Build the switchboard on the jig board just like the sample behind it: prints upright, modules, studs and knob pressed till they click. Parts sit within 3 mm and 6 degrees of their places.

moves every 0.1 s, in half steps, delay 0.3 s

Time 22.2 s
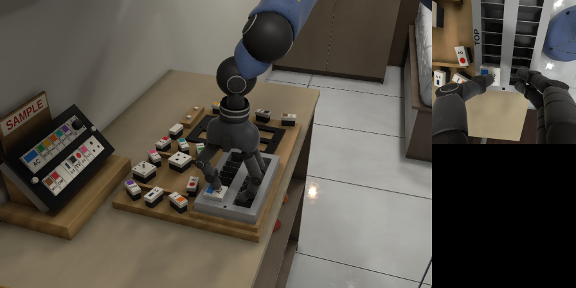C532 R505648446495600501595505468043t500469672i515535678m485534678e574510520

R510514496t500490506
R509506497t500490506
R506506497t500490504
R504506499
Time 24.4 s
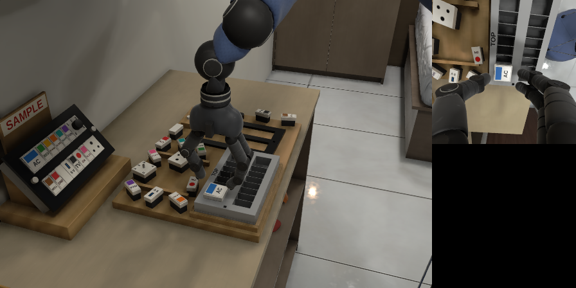C532 R497641448500600499595500469052t500462676i515537678m485536678e575509520

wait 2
Rt500502500i500499500m500499500
R501498499t500506499i500495499m500496499
Rt500502500i500498500m500498500
Rt500507499i500494499m500494499
R501502499t500499501i500501501m500501501
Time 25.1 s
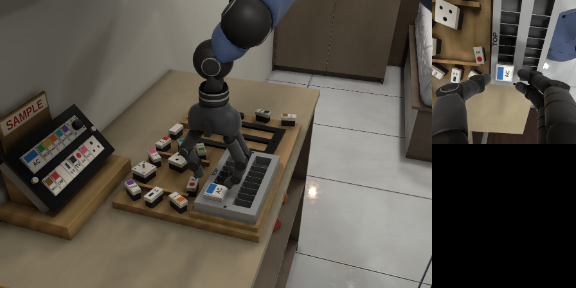C532 R497641448500600500595500469051t500462676i515536678m485536678e575509519

R501510499
R506516497
R511518495t500498500i500501500m500501500
R521512490e497502497
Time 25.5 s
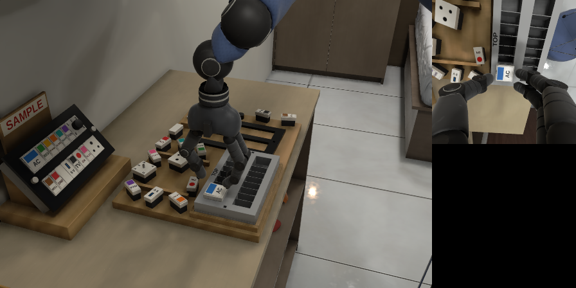C532 R497641448500600500595500469043t500467676i515533678m485533678e575509520

R534504486
R541498485
R536498488
R523500492
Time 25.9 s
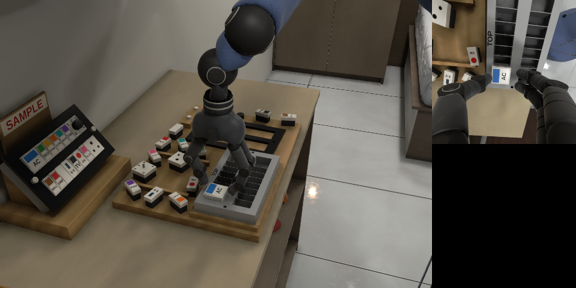C532 R500645447500600500595500469048t500464677i515534678m485534678e574510520

R509504494
R501510496
R500516497
R501520499
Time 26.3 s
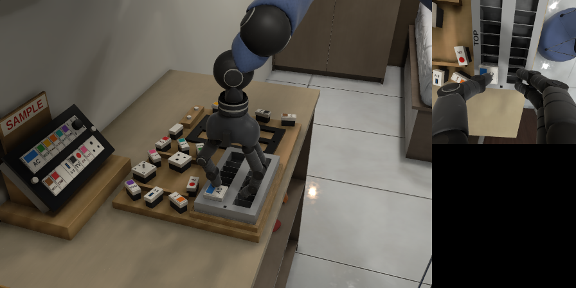C532 R506645445499600500595500469048t500464677i515534678m485534678e575509521

R501530499
R500536500
R501538499t500498502
R504538499t500496503
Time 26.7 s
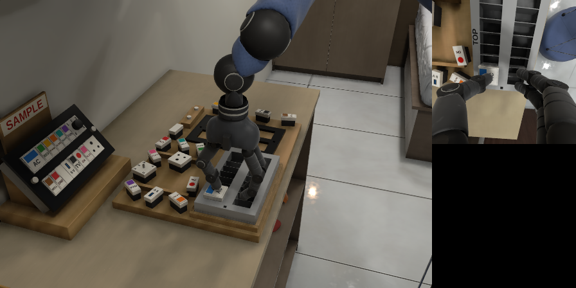C532 R506647445498600500595502469047t500465675i515534678m485534678e574510521

Rt500495504
R507528499t500494505
R509514497t500493505e490512501
R509508497t500493505
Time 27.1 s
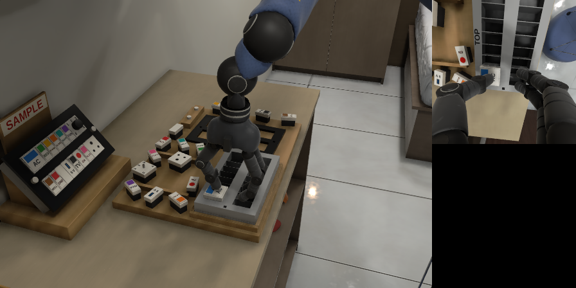C532 R505648446495600501595505469044t500468674i515534678m485534678e574510521

R507506499t500493504
R504506499t500493503
hold
hold
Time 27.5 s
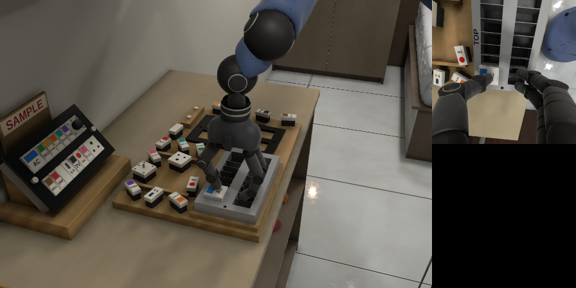C532 R506647445496600501595504469046t500465677i515534678m485534678e575509520

R501502499t500494501
R501498499
R501500499
R501506499t500496500
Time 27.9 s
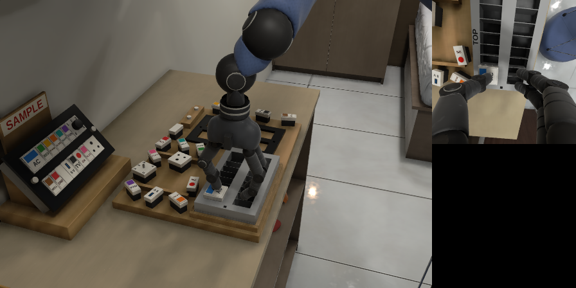C532 R506646445498600500595502469048t500464678i515534678m485534678e575509521

R501518499
R500528500t500497499
R500538500t500497500
R500544500t500497501
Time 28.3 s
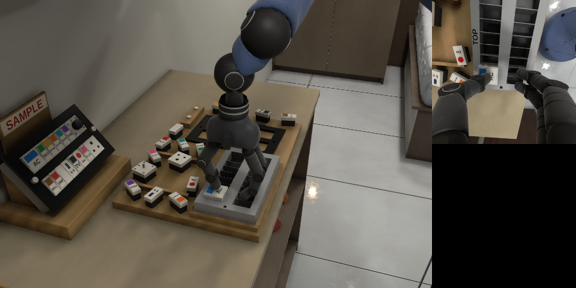C532 R506646445499600500595501469050t500462678i515534678m485534678e575509521

R501544499
hold
R504534499t500494504
R507524499t500494505
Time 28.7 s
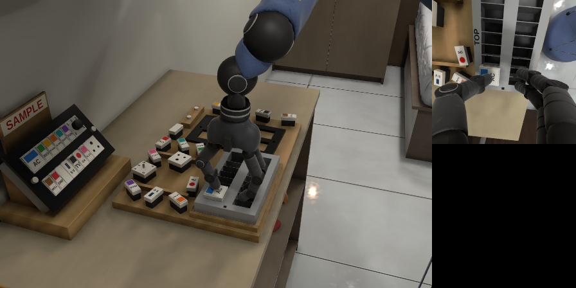C532 R505647445495600501595505469047t500465674i515534678m485534678e574510521

R509514497t500493505
R509506497t500493505
R507506499
R504506499
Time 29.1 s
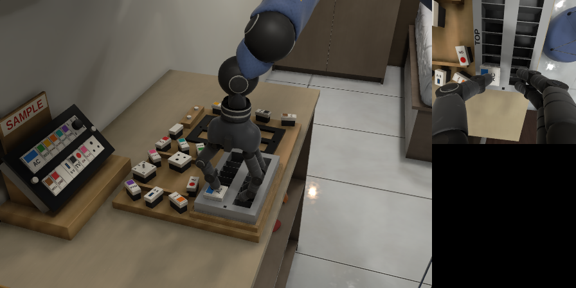C532 R505647445495600501595505469047t500464676i515534678m485534678e574510521

Rt500496502
Rt500497501
hold
Rt500498500
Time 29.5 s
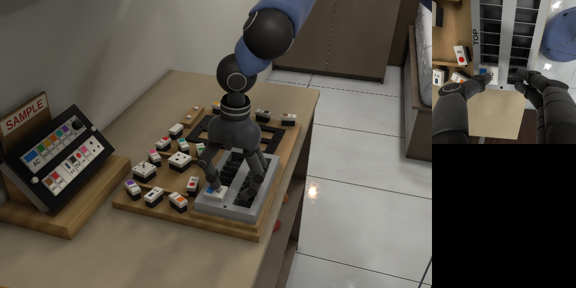C532 R506646445497600500595503469049t500462678i515534678m485534678e574510521

Re493508496
R501502499t500498500
R504498499t500499500
hold
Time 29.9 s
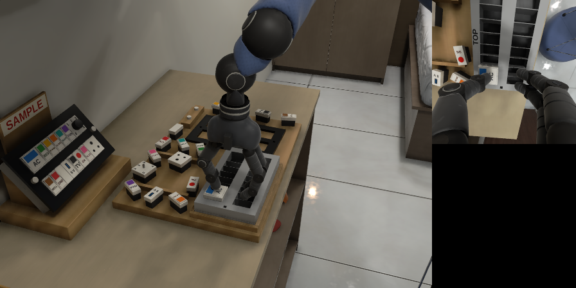C532 R506646445498600500595502469049t500462678i515534678m485534678e575509521

R501504499t500500499
R500518500t500501499
R499530499
R500540500
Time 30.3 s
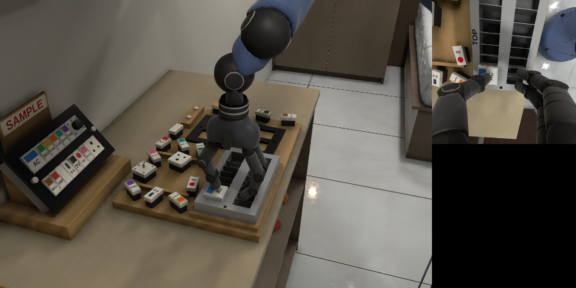C532 R506646445499600500595501469050t500462677i515534678m485534678e575510521

R501548499t500499501
R504548499
Rt500497504
R507536499t500496505
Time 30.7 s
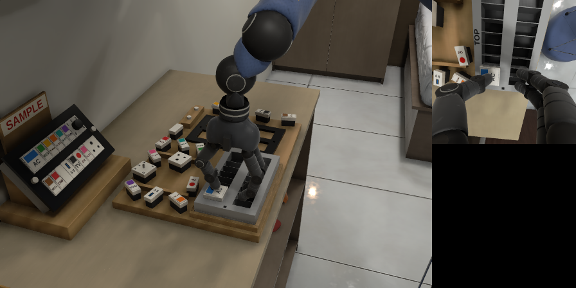C532 R505648446495600501595505469046t500466674i515534678m485534678e574510521

R509524497t500495506
R510514496
R510506496t500495505
R509506497
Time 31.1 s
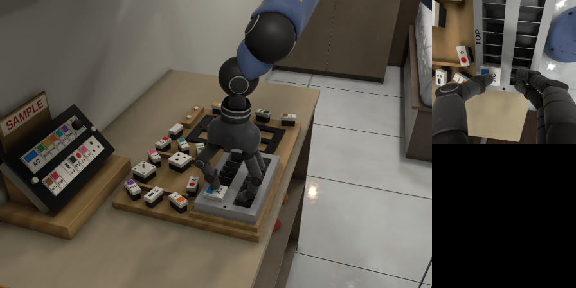C532 R505647446494600501595506469046t500466675i515534678m485534678e574510520

R504508499t500497502
R504508499
Rt500498500
hold
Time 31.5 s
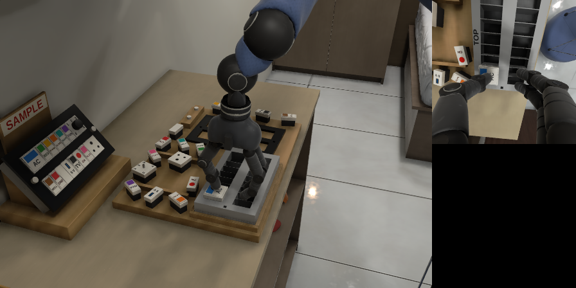C532 R506646445497600501595503469049t500463679i515534678m485534678e575510521

hold
R501500499t500500499e496502496
R501490499t500498499i500502500m500502500
R499480499
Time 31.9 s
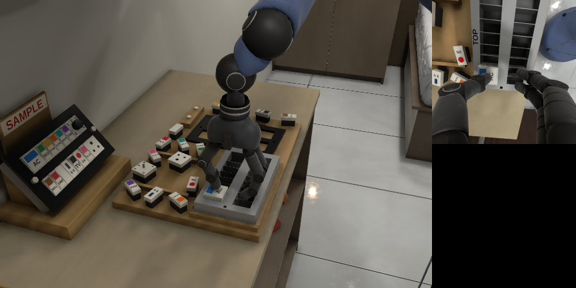C532 R506646445498600500595502469050t500462678i515534678m485534678e574510521

R496474501t500500499
R484480504
R472488508
R466492508
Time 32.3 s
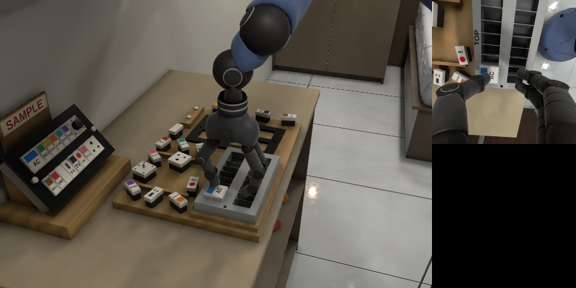C532 R505643446500600500595500469053t500461677i515536678m485536678e576508521

R467492507
R479492504
R490494501
R497498500
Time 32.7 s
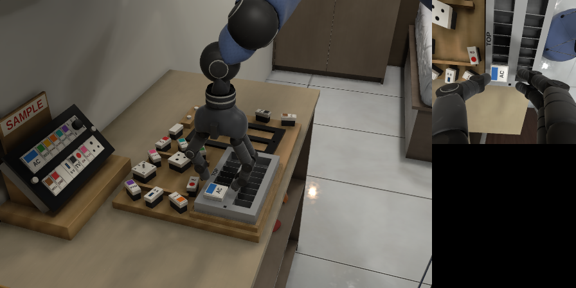C532 R498641448500600499595500469052t500462677i515536678m485536678e575509520

hold
hold
R501498499
hold
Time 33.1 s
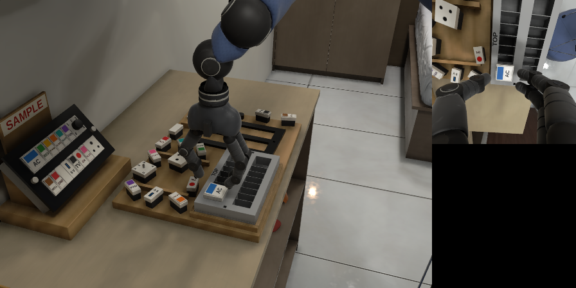C532 R497641448500600500595500469052t500462677i515536678m485536678e574509519

hold
Rt500502500i500498500m500498500
Rt500506499i500495499m500495499
R503502497t500503500i500498500m500498500
R503508497t500501500
R506514497m500502500
R510518496t500499500i500501500m500501500
R520514492e496504499
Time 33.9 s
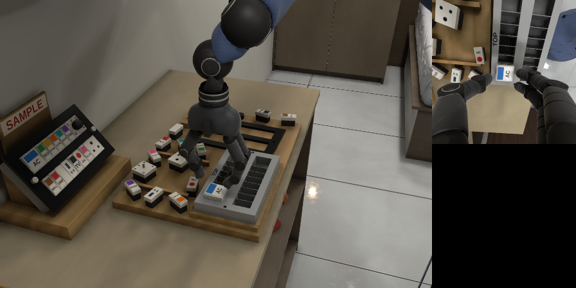C532 R497641448500600500595500469045t500466676i515533678m485533678e574509520

R536504488
R541498485
R536498488
R521502490
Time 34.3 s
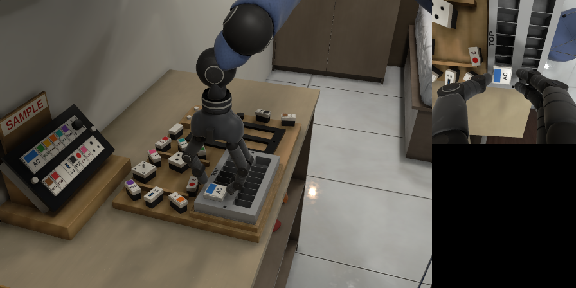C532 R499645448500600500595500469047t500465676i515534678m485534678e574510520

R509504494
R503510497
R501516499
R501520499
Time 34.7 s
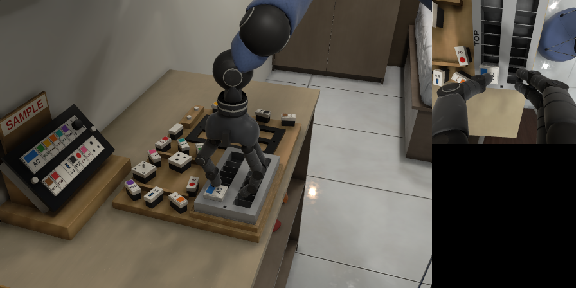C532 R506645445499600500595500469047t500464676i515534678m485534678e575509521

R501528499t500499501
R499536499
R501538499t500497502
R503538497t500495503
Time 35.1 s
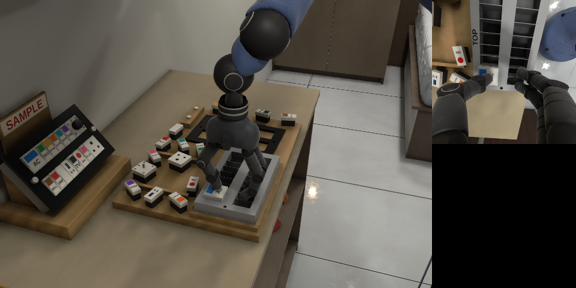C532 R506647445499600500595501469046t500465675i515534678m485534678e574510522

Rt500494504
R506528497t500493505e486520500
R509514497t500491505
R509506497t500491505
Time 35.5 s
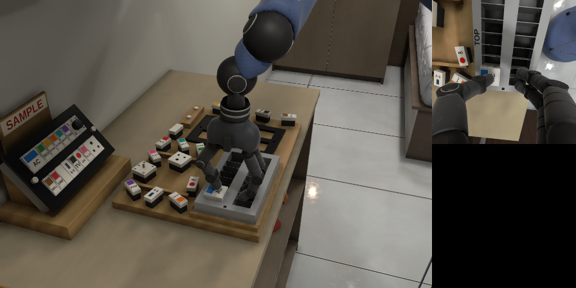C532 R505648446495600501595505469043t500468673i515534678m485534678e574510521

R506504497t500491504
Rt500492504
R503506497t500492503
hold
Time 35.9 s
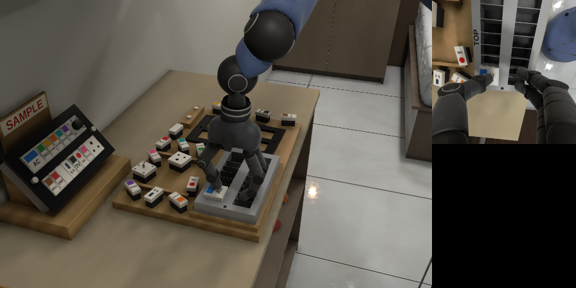C532 R506647445496600501595504469046t500466676i515534678m485534678e575510520

hold
R501504499t500493501
R501498499
R500500500t500493500
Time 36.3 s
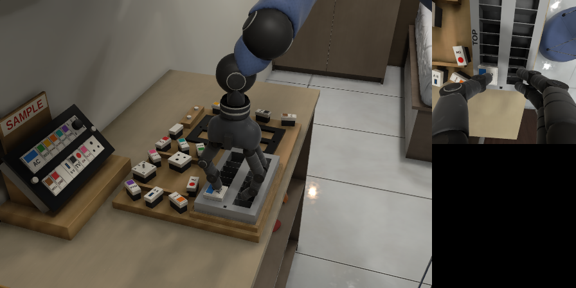C532 R506646445498600500595502469048t500464678i515534678m485534678e575510521

R499506499
R500518500t500497499
R499528499t500497500
R499536499t500497500
